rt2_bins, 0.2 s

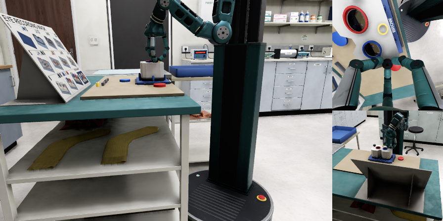R 245 -251 988, 0 1 -100, 13 99 1, 23, tips 0 -21 151, 17 10 151, -17 10 152. Base. Camera 1046 402 1014, -77 -58 -26, -60 80 -1

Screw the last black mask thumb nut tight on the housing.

0 128 128 129 127 128 193 213 128 128 128 130 129 129 129 128 128 128 128 128
